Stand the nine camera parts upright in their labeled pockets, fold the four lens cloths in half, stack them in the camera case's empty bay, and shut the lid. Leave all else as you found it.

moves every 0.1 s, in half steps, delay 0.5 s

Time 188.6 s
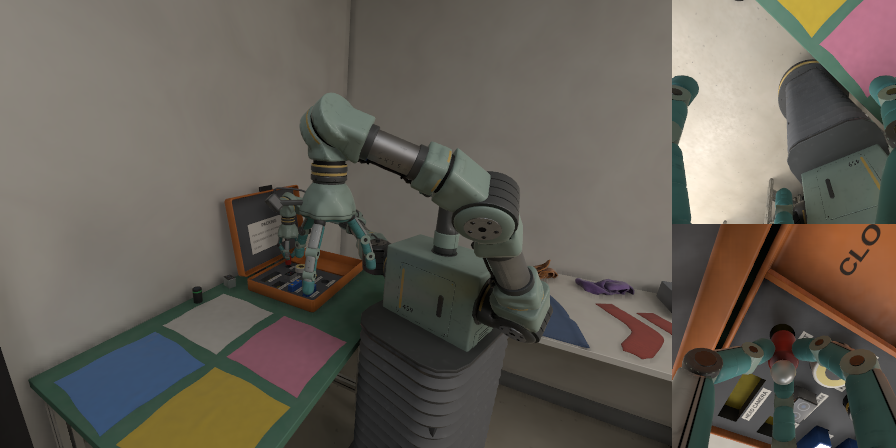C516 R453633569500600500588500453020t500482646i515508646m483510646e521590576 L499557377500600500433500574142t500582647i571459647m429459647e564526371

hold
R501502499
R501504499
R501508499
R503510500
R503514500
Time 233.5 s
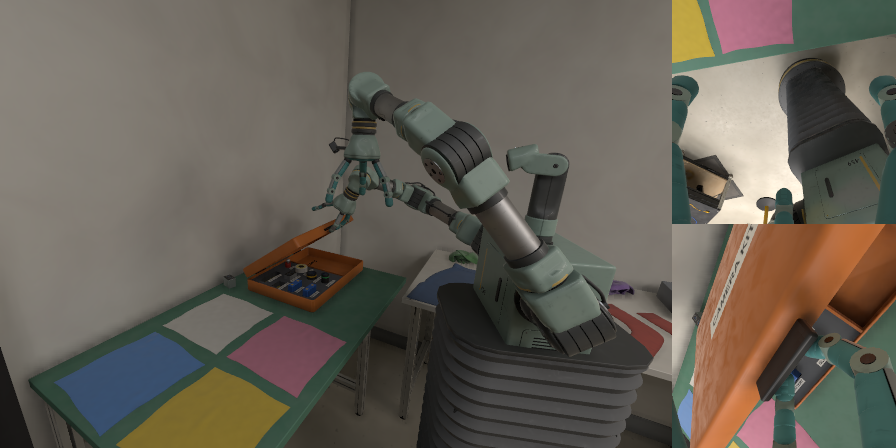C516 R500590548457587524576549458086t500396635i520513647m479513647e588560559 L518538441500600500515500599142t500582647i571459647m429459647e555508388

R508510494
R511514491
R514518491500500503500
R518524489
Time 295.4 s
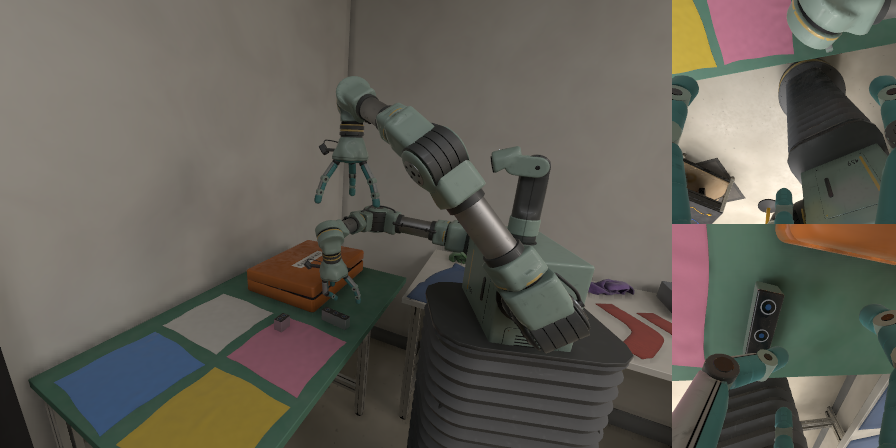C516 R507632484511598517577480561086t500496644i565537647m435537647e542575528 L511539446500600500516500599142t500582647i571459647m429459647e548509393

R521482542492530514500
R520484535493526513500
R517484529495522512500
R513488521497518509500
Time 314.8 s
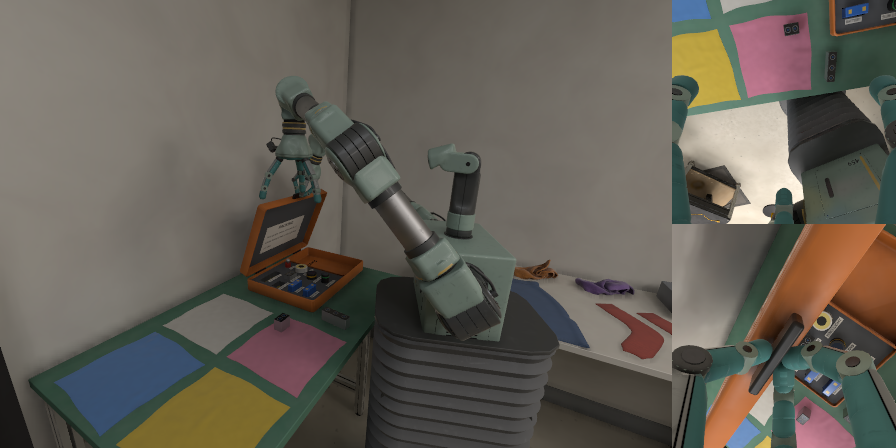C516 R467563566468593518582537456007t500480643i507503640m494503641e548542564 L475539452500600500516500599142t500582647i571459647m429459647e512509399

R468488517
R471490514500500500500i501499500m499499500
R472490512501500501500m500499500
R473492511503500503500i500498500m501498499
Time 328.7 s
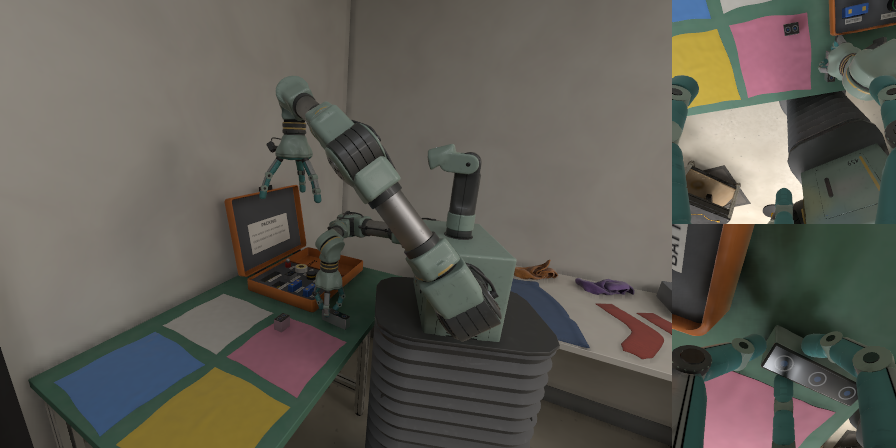C516 R500646484500600500582500443035t500475646i521512646m477513647e518589551 L475539452500600500516500599142t500582647i571459647m429459647e512509400

Rt500510495i487492493m516491493
Rt500512495i485491492m517491492
Ri486493492m515492493
Rt500509496m515493494
hold
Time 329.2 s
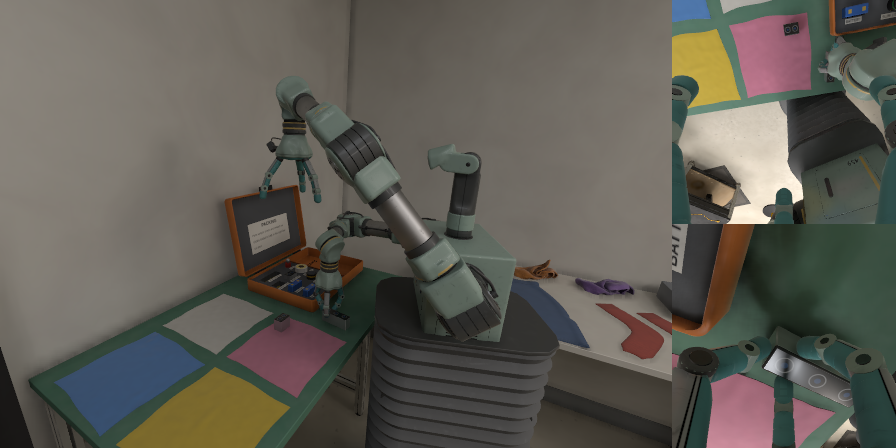C516 R500646484500600500582500443031t500479646i518510647m476514647e518589551 L475539452500600500516500599142t500582647i571459647m429459647e512509400

Rm515494494
Ri486495493
hold
hold
R503496497
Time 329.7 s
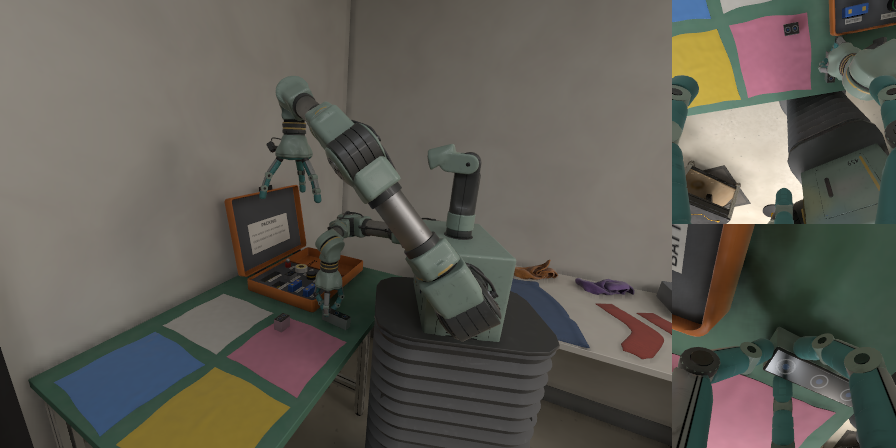C516 R500646484500600500582500443025t500482645i517508645m478511646e518589551 L475539452500600500516500599142t500582647i571459647m429459647e512509400

R503492497
R503488497
R501484499
R501480499
R501478499t500507497i485495493m516494493
R501478499
R503478497t500508496i484495492m517494492
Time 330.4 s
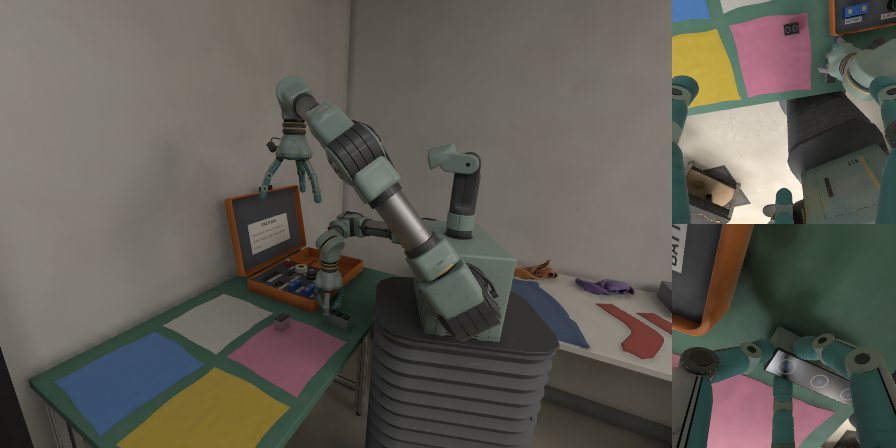C516 R500645484500600500582500443025t500482645i517508645m478511646e518589551 L475539452500600500516500599142t500582647i571459647m429459647e512509400

R503482497t500510496i482493491m519493491
Rt500511495i480492489m522492490
R501492499t500511495i478492488m522491489
hold
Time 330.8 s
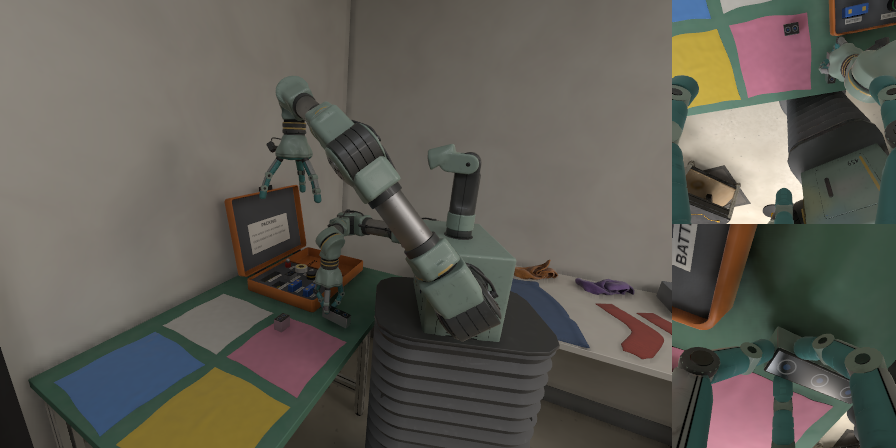C516 R500643484500600500582500443025t500482645i517509645m478512646e518587551 L475539452500600500516500599142t500582647i571459647m429459647e512509400

Rm522490489
hold
hold
R501486496
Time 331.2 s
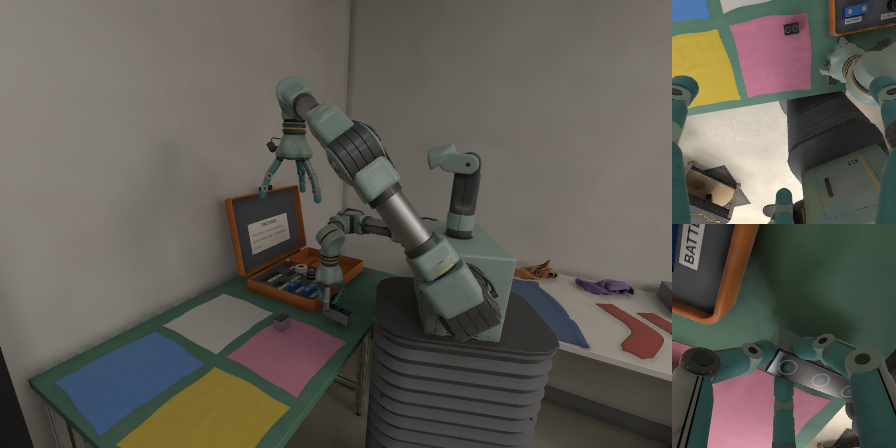C516 R500640484500600500582500443024t500483644i517509645m479512646e518585551 L475539452500600500516500599142t500582647i571459647m429459647e512509400

R503474497
R501456496i478492488m523491489
R501442499
R495428506499504499500
R488420516499510499500
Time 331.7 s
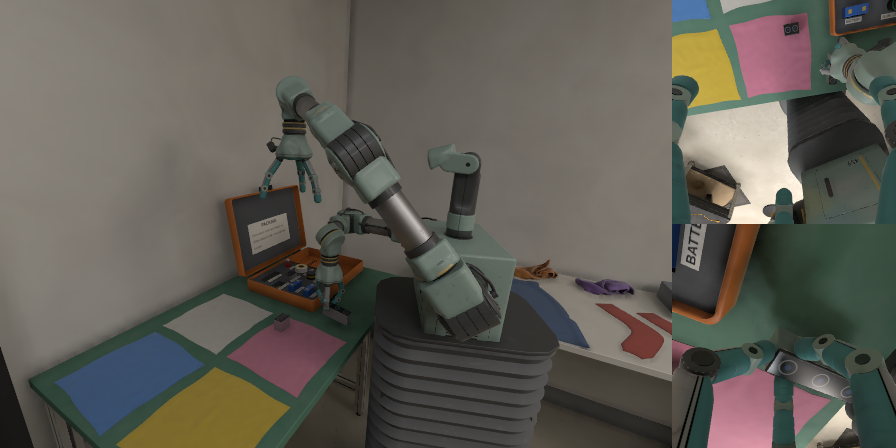C516 R500640484500600500582500443024t500484644i517509645m478512646e518585551 L475539452500600500516500599142t500582647i571459647m429459647e512509400

R470432535499524499500
R457450552499534499500
R444472566499542499500
R442484571497546500500i477493487m524491488
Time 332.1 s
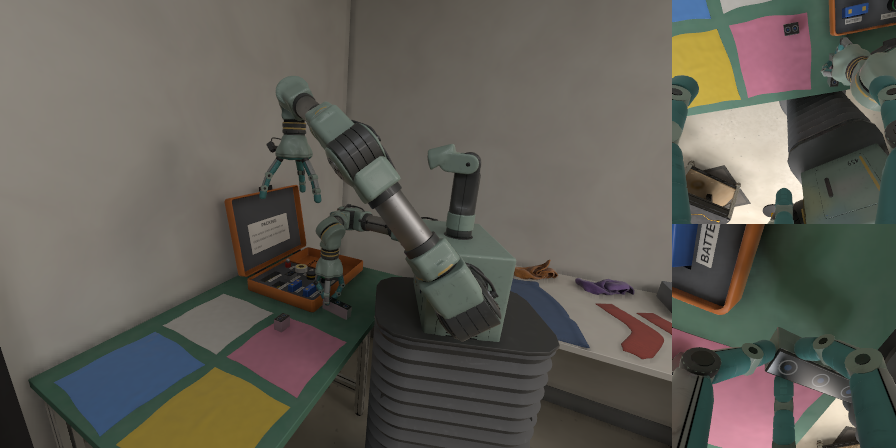C516 R499633484500600500582500443024t500484644i517509645m479512646e518581551 L475539452500600500516500599142t500582647i571459647m429459647e512509400

R439494571497548500500
R440496570497548500500
R440498570499546499500t500509496
R442498571499546499500
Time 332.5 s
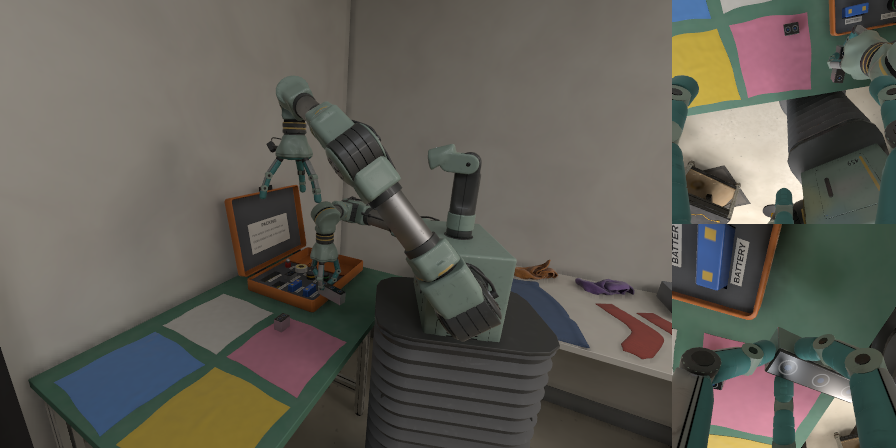C516 R494623491501600499573499432024t500484644i517509645m479512646e521574554 L475539452500600500516500599142t500582647i571459647m429459647e512509400

R442498571499546499500
R440496570499546501500
R440496570499546501500
R440496570499546501500
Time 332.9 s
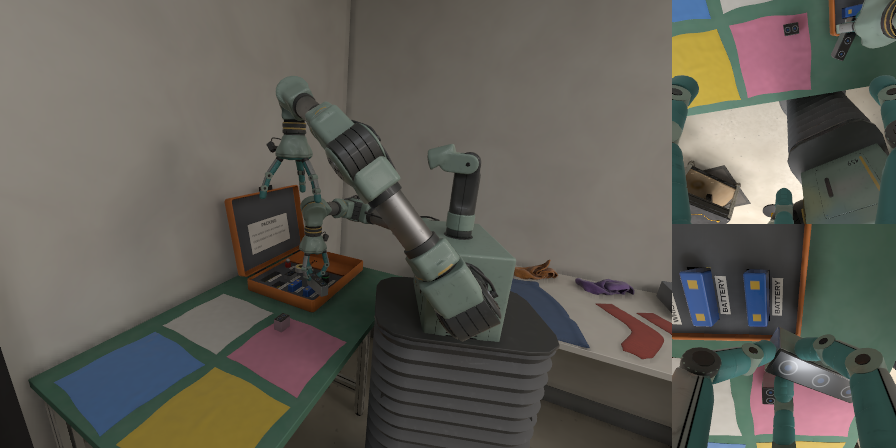C516 R484622503501600497552497415024t500484644i516509645m479512646e526574559 L475539453500600500516500599142t500582647i571459647m429459647e512509400

R441496569497546500500
R441496569497546500500
R441496569497546500500
R442496571499546499500
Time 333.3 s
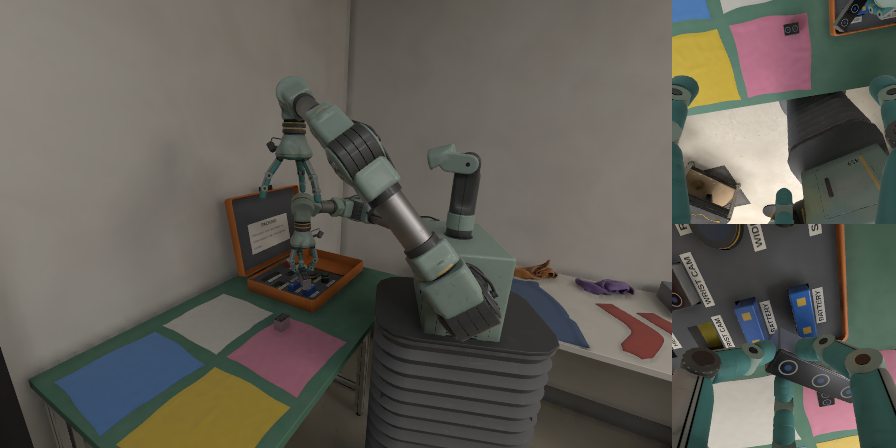C516 R475622514501600496530496405024t500484644i516509645m479512646e528574561 L475539452500600500516500599142t500582647i571459647m429459647e512509399

R440496570499546499500
R441496569500546500500t501508496i476493487m525492487
R441496569499546501500
R443500567499544501500
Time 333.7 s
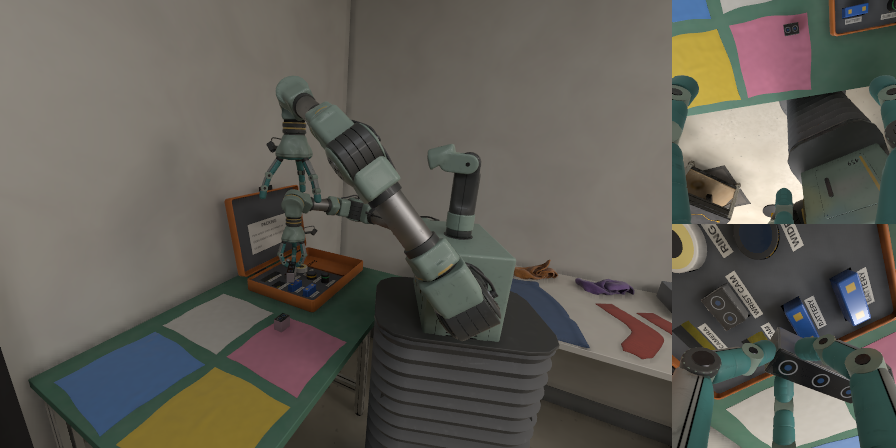C516 R463622528499600494500494400024t500484644i516509645m479512646e527575560 L475539452500600500516500599142t500582647i571459647m429459647e512509399

R450516560499540501500t501508497i477494488
R461534548500532500500
R478550529500520500500
R491552513
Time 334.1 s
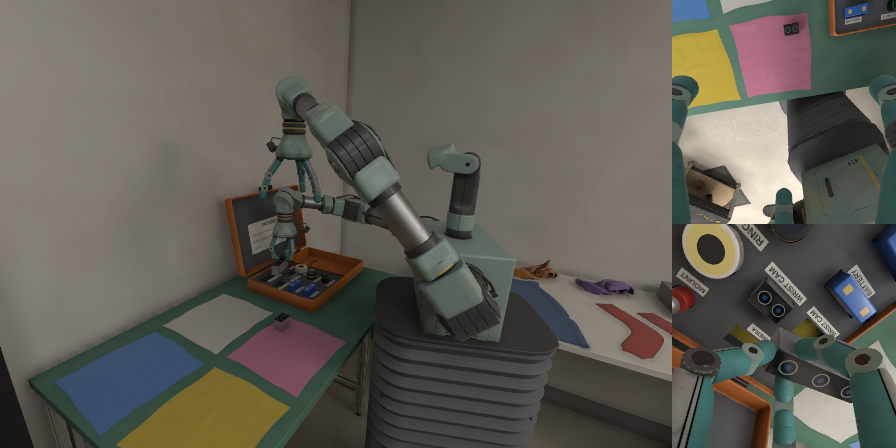C516 R452622540499600493473493404024t500484644i516509645m479512646e523574556 L475539453500600500516500599142t500582647i571459647m429459647e512509399

R500544503
R503532497
R504516496
hold
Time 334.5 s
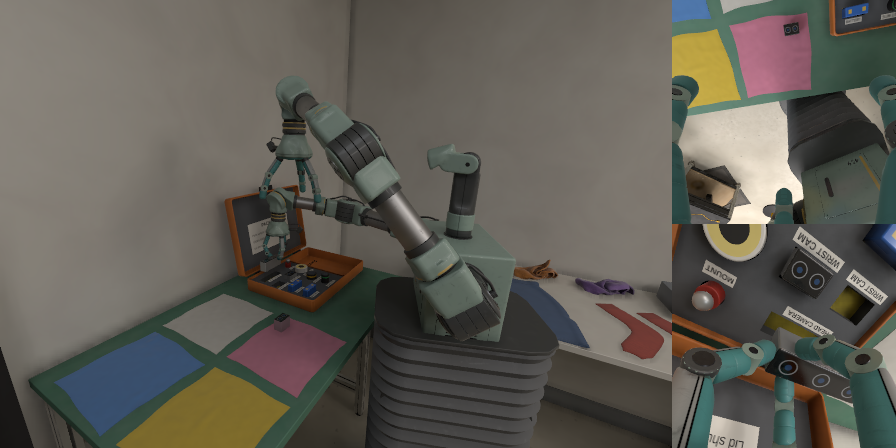C516 R444626550497600492453492412024t500484645i517510646m479513646e517574550 L475539452500600500516500599142t500582647i571459647m429459647e512509399

hold
Rt501507497i476495487
hold
R504496498
